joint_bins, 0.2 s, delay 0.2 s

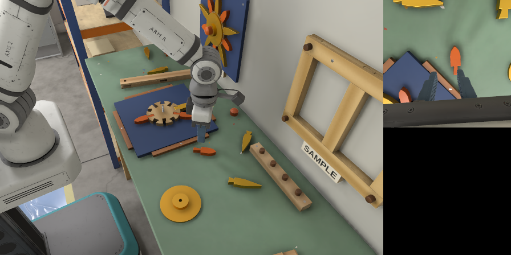R joints 31 27 105 0 48 9, 505 -262 64, -1 1 -100, -64 -76 0, 35. Torso joints 449. Camera 192 -730 639, 36 61 -70, 86 -51 0

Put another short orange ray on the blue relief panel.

129 129 128 128 126 127 81 128
